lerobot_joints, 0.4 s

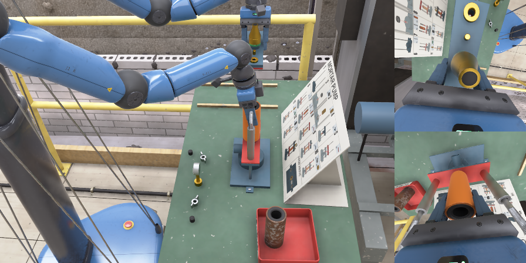R joints -28 37 57 -7 -85 35, 623 48 219, 19 -3 -98, 12 99 0, 54. L joints 11 42 67 15 -113 78, 647 267 328, -3 -25 -97, -99 12 0, 56. Torso joints 818. Base. Camera 521 -893 1048, -6 73 -68, 100 1 -8
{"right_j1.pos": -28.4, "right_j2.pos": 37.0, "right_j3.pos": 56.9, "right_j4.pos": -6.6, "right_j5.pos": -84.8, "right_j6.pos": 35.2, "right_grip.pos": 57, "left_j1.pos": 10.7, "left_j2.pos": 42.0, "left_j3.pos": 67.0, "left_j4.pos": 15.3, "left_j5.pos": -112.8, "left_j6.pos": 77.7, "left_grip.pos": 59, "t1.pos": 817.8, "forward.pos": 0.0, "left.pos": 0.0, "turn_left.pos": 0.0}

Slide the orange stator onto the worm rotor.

{"right_j1.pos": -28.4, "right_j2.pos": 37.2, "right_j3.pos": 53.6, "right_j4.pos": -6.6, "right_j5.pos": -81.8, "right_j6.pos": 35.6, "right_grip.pos": 85, "left_j1.pos": 10.8, "left_j2.pos": 42.0, "left_j3.pos": 67.3, "left_j4.pos": 15.6, "left_j5.pos": -113.1, "left_j6.pos": 77.8, "left_grip.pos": 43, "t1.pos": 818.2, "forward.pos": -0.2, "left.pos": 0.0, "turn_left.pos": 0.0}
